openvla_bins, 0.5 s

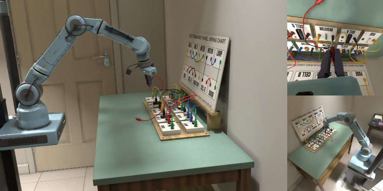R 27 -69 1532, 21 92 33, -46 -20 86, 11. Base. Camera 1304, -6 -97 -25

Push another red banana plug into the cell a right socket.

136 144 169 147 191 99 0 128 128 128
